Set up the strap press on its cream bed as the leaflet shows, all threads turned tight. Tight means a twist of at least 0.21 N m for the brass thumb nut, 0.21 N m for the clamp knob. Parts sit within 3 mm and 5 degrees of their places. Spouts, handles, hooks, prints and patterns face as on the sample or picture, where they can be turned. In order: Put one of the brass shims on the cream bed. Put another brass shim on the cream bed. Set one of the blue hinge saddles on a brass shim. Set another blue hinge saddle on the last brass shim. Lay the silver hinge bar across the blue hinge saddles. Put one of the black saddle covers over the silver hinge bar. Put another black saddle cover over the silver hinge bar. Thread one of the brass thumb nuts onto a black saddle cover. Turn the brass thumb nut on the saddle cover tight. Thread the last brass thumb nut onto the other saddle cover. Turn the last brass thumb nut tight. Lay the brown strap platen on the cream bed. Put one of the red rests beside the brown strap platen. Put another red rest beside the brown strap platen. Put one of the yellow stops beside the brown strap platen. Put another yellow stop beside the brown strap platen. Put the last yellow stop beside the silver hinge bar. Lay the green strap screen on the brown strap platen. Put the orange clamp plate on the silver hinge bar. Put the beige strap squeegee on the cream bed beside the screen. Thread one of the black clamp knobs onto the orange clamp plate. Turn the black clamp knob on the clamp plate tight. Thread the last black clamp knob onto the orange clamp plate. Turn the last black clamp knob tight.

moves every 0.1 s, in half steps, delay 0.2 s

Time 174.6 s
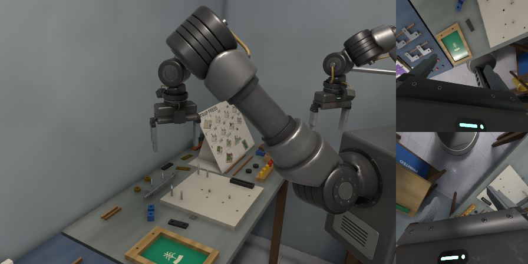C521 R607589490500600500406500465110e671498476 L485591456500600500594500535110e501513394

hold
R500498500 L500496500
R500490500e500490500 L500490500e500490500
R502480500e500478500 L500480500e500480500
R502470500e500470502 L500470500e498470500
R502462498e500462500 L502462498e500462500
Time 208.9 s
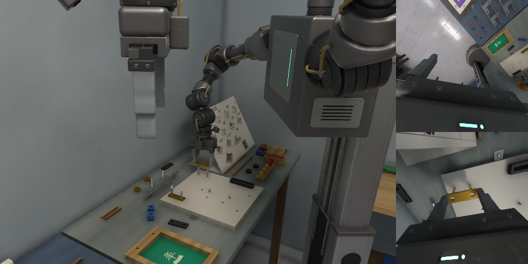C521 R508657560500600500587499450070e523549606 L486532343500600500498500600110e549453338

R500506500
R500508500
R500510500
R500510500
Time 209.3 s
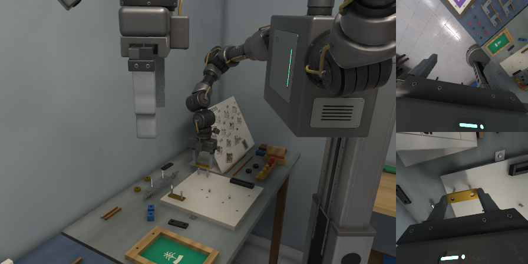C521 R508659560500600500587500450070e523550606 L486532343500600500498500600110e549453338

R500508500
R502506498e492498497
R500506498e492500497
R500506500
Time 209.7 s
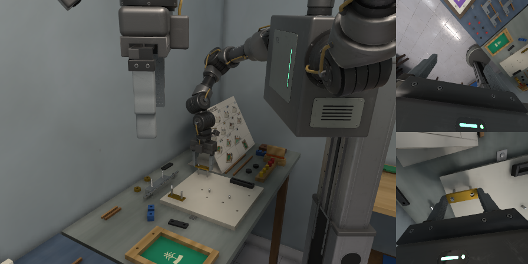C521 R508661560500600500587500450070e523551606 L486532343500600500498500600110e549453338

R500506500
R500500500
hold
hold
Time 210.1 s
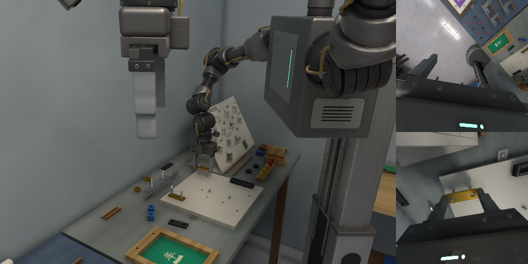C521 R508662560500600500587500450070e522551605 L486532342500600500498500600110e549453338

hold
hold
hold
R502500502
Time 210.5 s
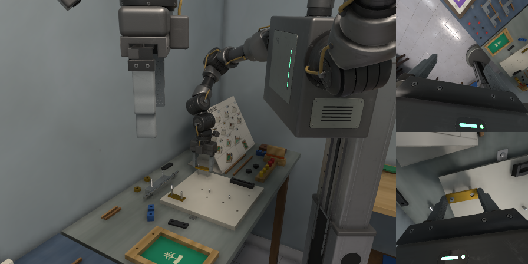C521 R508662560500600500587500450070e522551605 L486532343500600500498500600110e549453338

hold
R500502502
R496500499
R497500495
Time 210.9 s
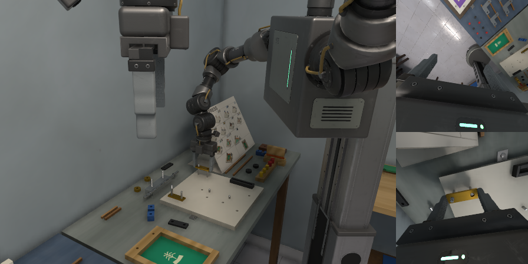C521 R508662560500600500587500450070e522551605 L486532343500600500498500600110e549453338

R499500494502500502500
R501500494
R505498497
R502498498498500500500
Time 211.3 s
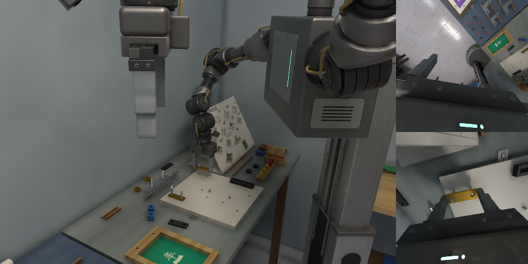C521 R508662560500600501587500450070e522551605 L486532343500600500498500600110e549453338

R500500500
R500504502
R500506502
R500506500
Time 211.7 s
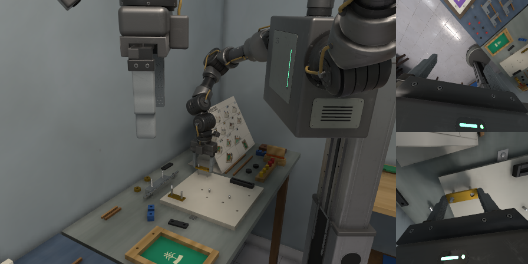C521 R508662560500600500587500450070e522551605 L486532343500600500498500600110e549453338

R500504500
hold
hold
hold
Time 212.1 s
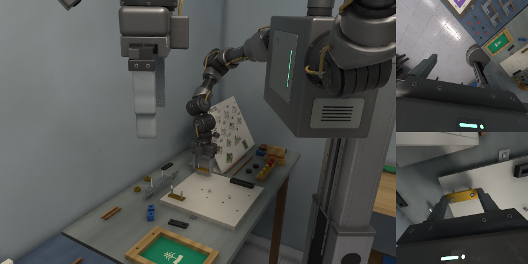C521 R508664560500600500587500450070e522552605 L486532343500600500498500600110e549453338

R500502500
R500508500
R500518500
R500524500
R500524500
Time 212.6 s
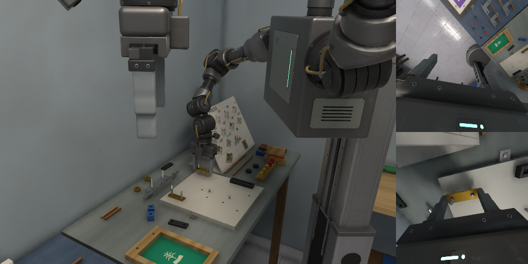C521 R508665560500600500587500450070e522553605 L486532343500600500498500600110e549453338

R500520500
R500514500
R500510500500500500510
R500504500500500500508
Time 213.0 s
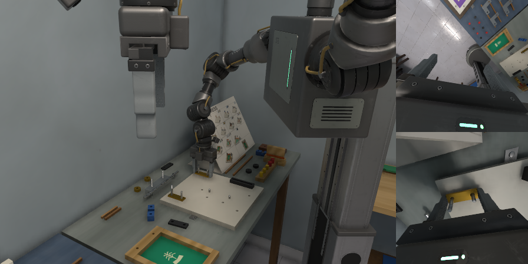C521 R508670560500600500587500450070e522556603 L486532343500600500498500600110e549453338

hold
hold
R500498500
R500488500
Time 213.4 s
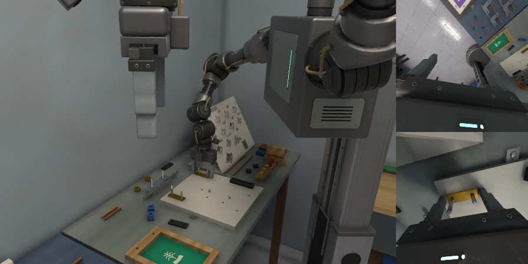C521 R508671560500600500587500450080e522557603 L486532343500600500498500600110e549453338

R497476493500498500500
R479468468500492500500
R459466443500488500500e447492465
R442468420500482500500e426496443
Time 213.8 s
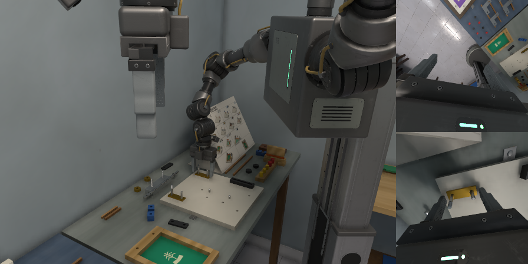C521 R507667559500600500587500451078e522555603 L486532343500600500498500600110e549453338

R432474406500476500468e419502428
R429480401500472500500e419504416
R431484403502472500500
R431488403502470500500
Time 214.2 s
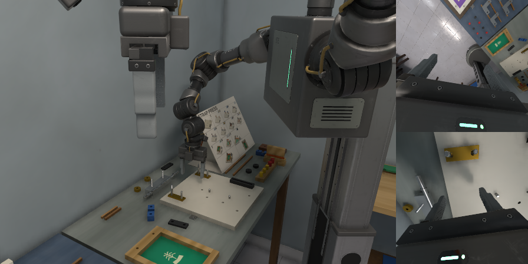C521 R494661541499600499594500465078e508554592 L486532343500600500498500600110e549453338

R433490404500470500500
R431492403500470500500
R431496403500472500500e451496395
R431498403500474500500e457494392
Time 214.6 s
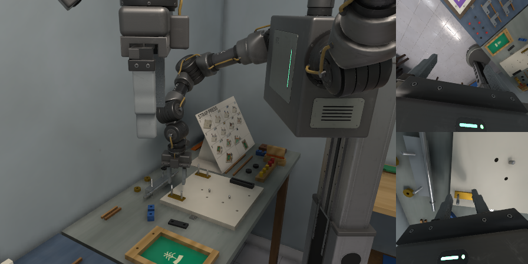C521 R479658519500600500599500487046e493555572 L486532343500600500498500600110e549453338

R434502408500476500500e467498393
R446508422500482500500
R457510440500486502500
R472514461500490502500
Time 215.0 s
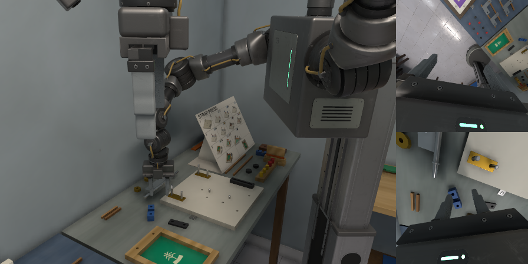C521 R465659499501600500600499506046e484555548 L486532342500600500498500600110e549453338

R484516477
R493510491
hold
hold
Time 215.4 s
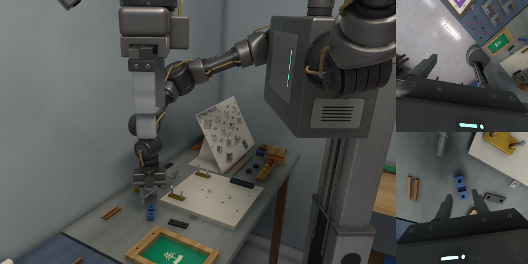C521 R459662491500600500599500512046e483557535 L486532343500600500498500600110e549453338

hold
R500508500
R500518502
R500532502
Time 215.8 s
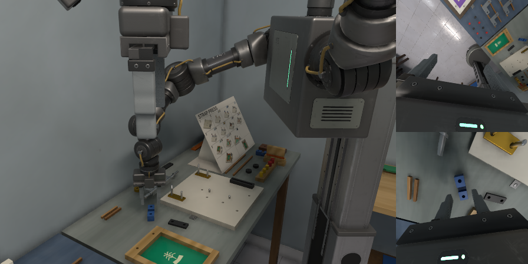C521 R459662491500600500599500512046e483557535 L486532343500600500498500600110e549453338

R500542502
R500544502
R500538500
R500526498
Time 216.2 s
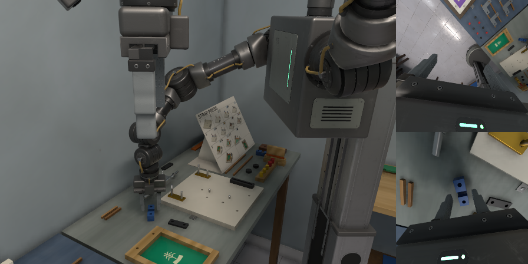C521 R459670491500600500599500512046e485561532 L486532343500600500498500600110e549453338

R500516500
hold
hold
R500500500500500500460
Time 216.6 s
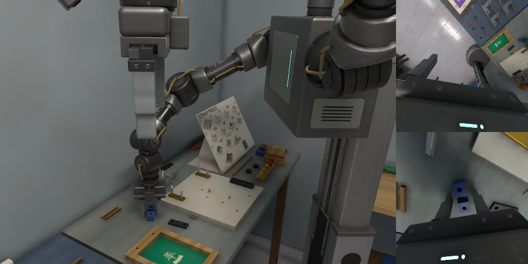C521 R459675491500600500599500512046e487566529 L486532343500600500498500600110e549453338

R500500500500502500460
R500500500500500500460
R500500500500500500461
hold
hold
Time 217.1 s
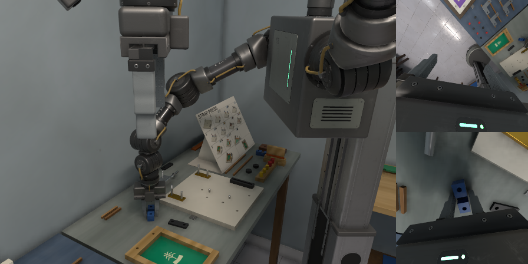C521 R459675491500600500599500512025e487566529 L486532343500600500498500600110e549453338

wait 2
R502486502500496500500
R503470505500490500500
R512452514500476500500
R526438529500460500500e480442558
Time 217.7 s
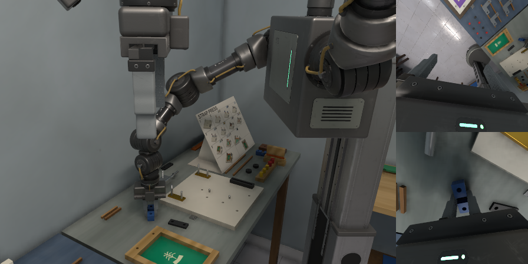C521 R459674491500600500599500513024e486565530 L486532343500600500498500600110e549453338

R543432546498442500500e482432574
R557436560500428498500
R566450568500424498500
R564466565500432498500
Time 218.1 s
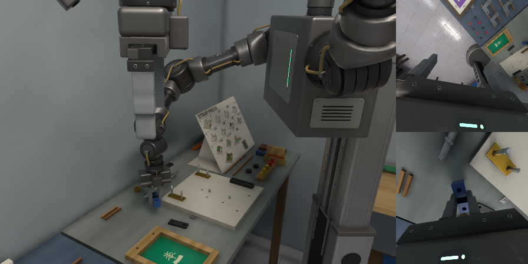C521 R464662497499600500591501541024e483554542 L486532342500600500498500600110e549453338

R556482556500446498500
R541498543500462498500
R526510529500476500500
R512516512500486500500
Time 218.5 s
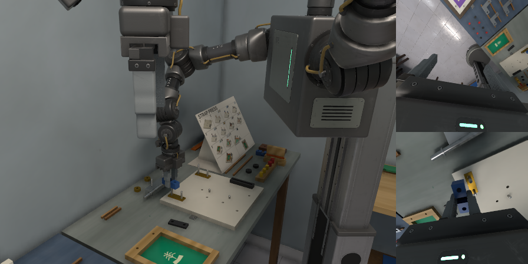C521 R478653510500600500560500580024e483544557 L486532343500600500498500600110e549453338

R505510505
hold
R500500500
hold
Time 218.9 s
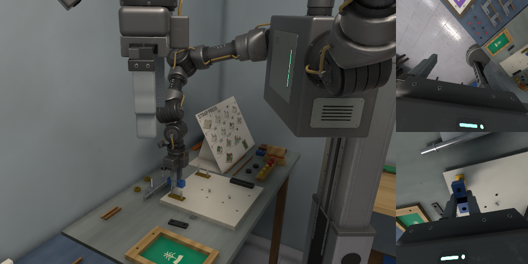C521 R481656514500600500550500587024e485545561 L486532343500600500498500600110e549453338

hold
R502504500
R502506500
R500508500
R500506500
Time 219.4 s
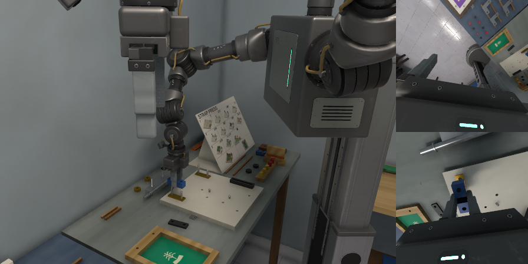C521 R481657515500600500550500587024e485546561 L486532343500600500498500600110e549453338

R500506500
R500506500
R500508500
R500510500
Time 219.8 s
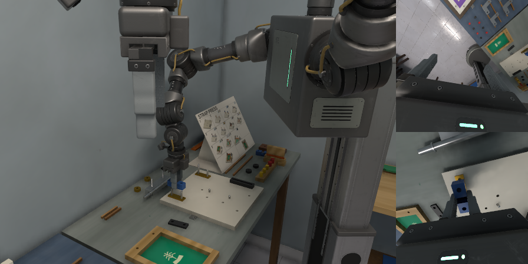C521 R481658515500600500550500587024e485547560 L486532343500600500498500600110e549453338

R502510500
R502510500
R500508500
R500506500
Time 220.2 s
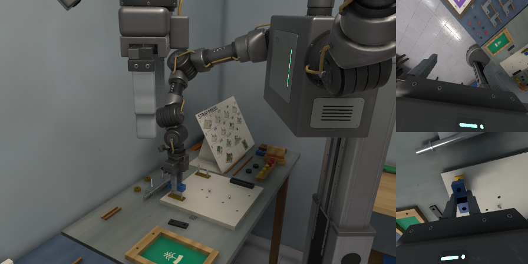C521 R481660514500600500550500587024e485549560 L486532343500600500498500600110e549453338

R500506500
R500506500
R500506500
R500506500
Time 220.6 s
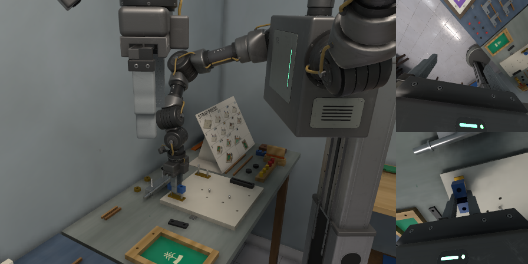C521 R481662515500600500550500587024e486550559 L486532343500600500498500600110e549453338

hold
hold
hold
R500504500
R500508500
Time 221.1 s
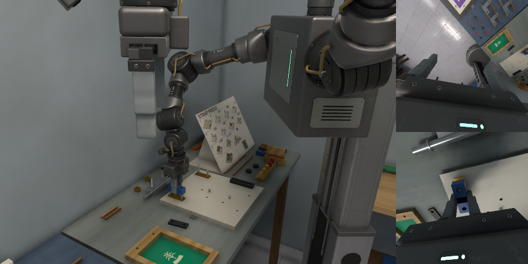C521 R481663514500600500550500587024e486551559 L486532343500600500498500600110e549453338

R502514500
R502518500
R500518500
R500516500
